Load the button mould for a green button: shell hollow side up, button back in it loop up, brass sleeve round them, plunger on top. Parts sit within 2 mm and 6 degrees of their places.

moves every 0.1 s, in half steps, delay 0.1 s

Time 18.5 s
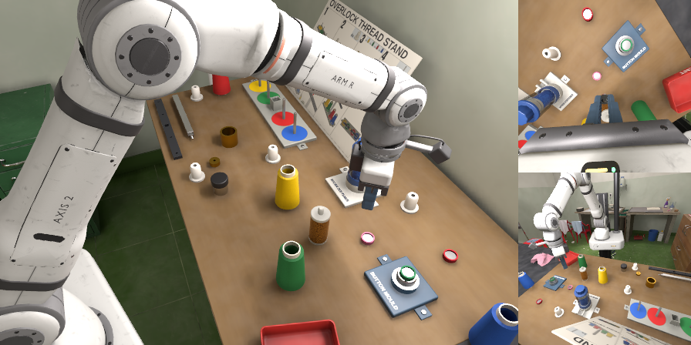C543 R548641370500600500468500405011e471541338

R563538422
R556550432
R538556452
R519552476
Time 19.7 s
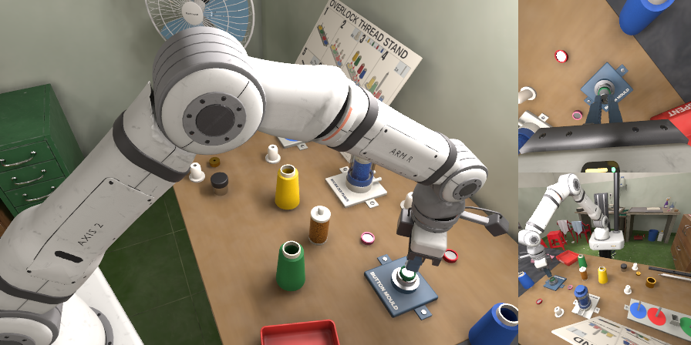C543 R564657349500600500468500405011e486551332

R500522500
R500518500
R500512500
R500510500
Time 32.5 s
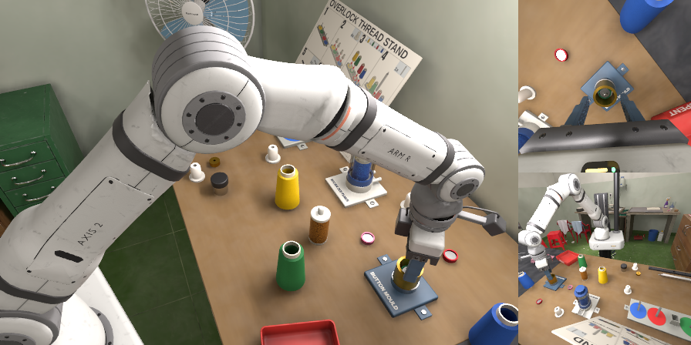C543 R563655350500600500468500405058e484550332

R431446550
R418462559
R415474560
R415482560
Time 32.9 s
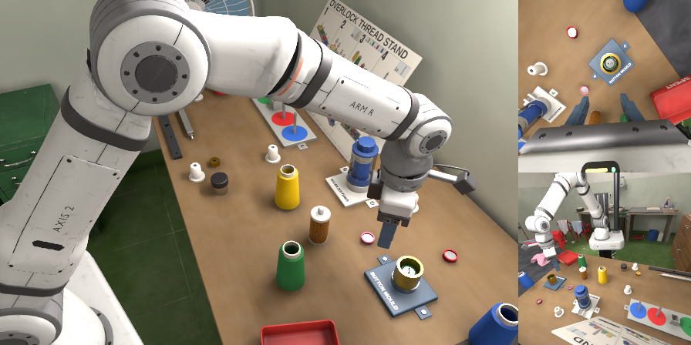C543 R549643360500600500468500405058e472540334

R415486562
R413490563
R413494562
R413496562
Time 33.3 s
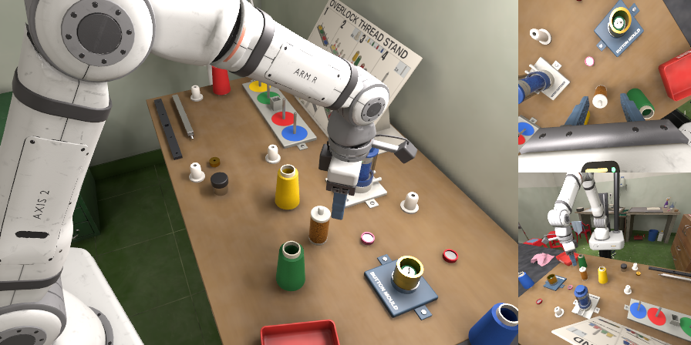C543 R531640374500600500468500405058e460533338

R413498562
R413500563
R413502562
R413504562
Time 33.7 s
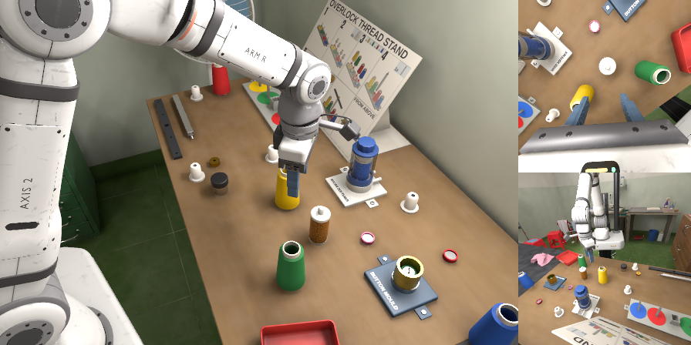C543 R512639388501600500468500405058e450530342

R413508562
R415512562
R415514562
R415522560
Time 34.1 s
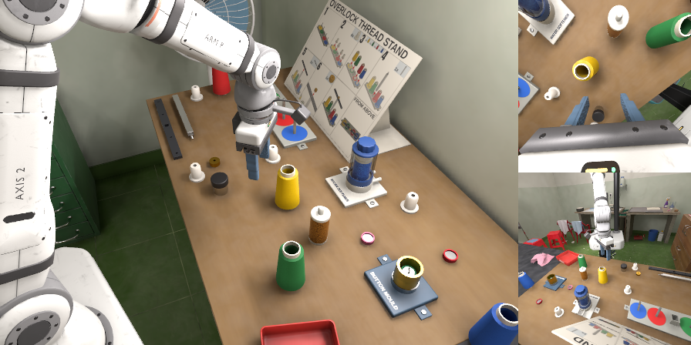C543 R494641402501600500468500405058e442529346

R418530559
R430544554
R441552542
R464550526
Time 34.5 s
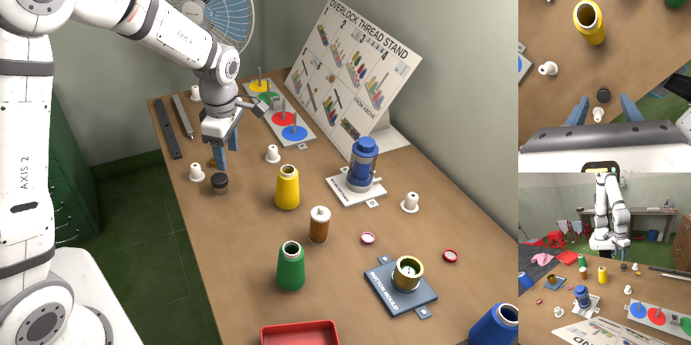C543 R476648415501600500468500405058e438530354

R485542510
R495524503
hold
hold
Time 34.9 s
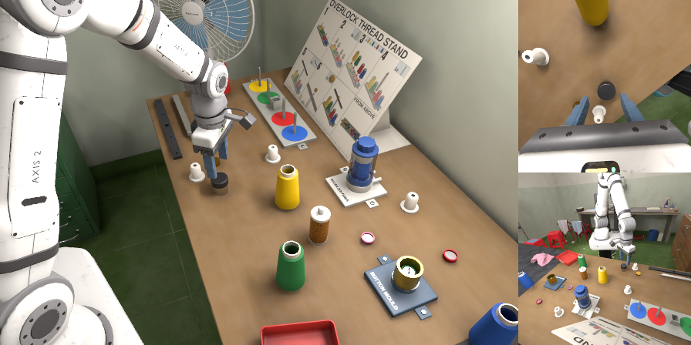C543 R471657418500600500468500405058e439534360

hold
hold
hold
R501512496
R500528492
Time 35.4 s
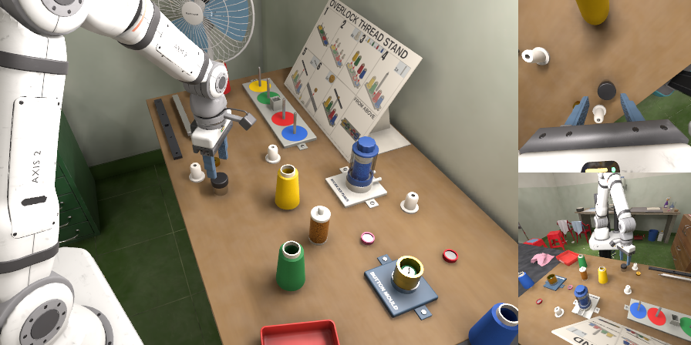C543 R471657418500600500468500405058e439534360

R500540492
R499544496
R501536498
R500524500
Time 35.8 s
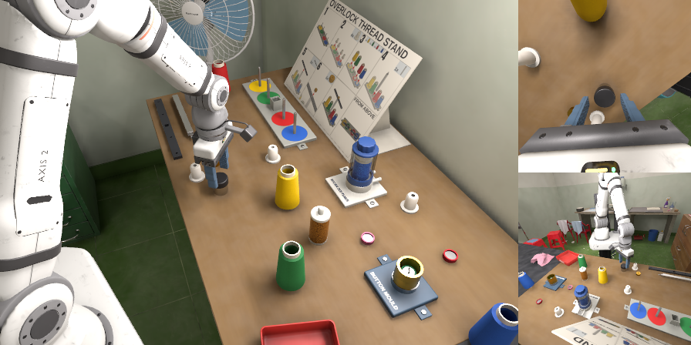C543 R471664417500600500468500405058e441536363

R500512500
hold
hold
hold
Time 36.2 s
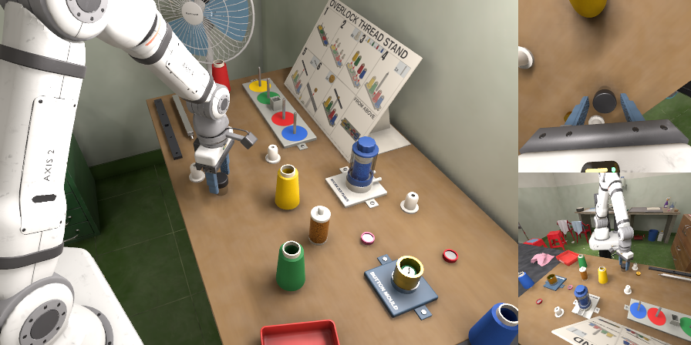C543 R471668417500600500468500405058e442538365

R500498500500500500478
hold
hold
hold
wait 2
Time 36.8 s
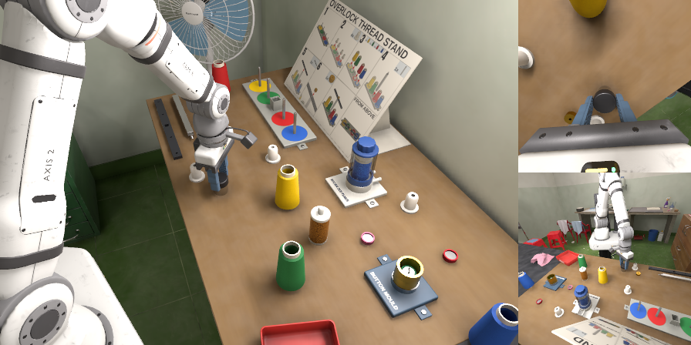C543 R471668417500600500468500405041e442538365

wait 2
R500490500
R501470498
R505442495
R515416490
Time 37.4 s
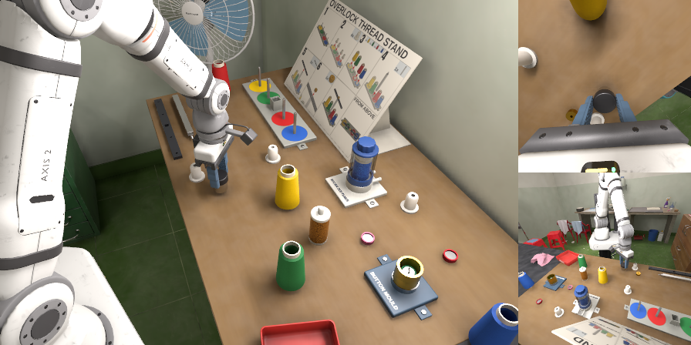C543 R471664417500600500468500405041e441536364

R528406481
R544408468
R559420458
R571434451
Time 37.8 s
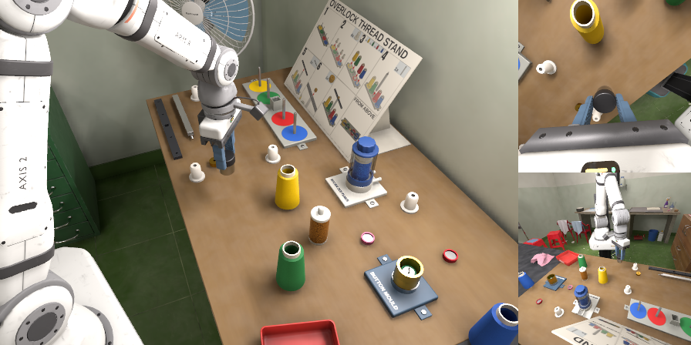C543 R479644411500600500468500405041e438530352

R579450445
R584462442
R587472438
R589480437
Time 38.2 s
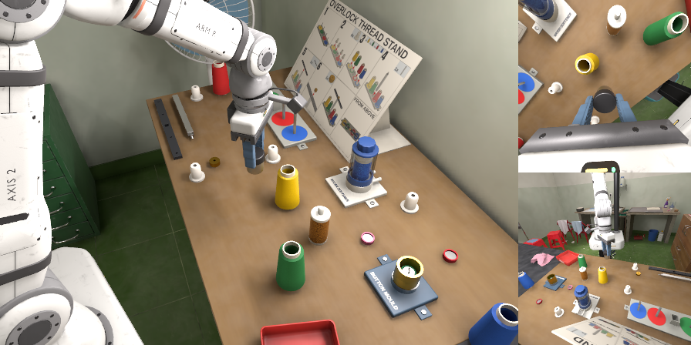C543 R496634399500600500468500405041e440527343

R590488435
R592492436
R591496438
R589500437
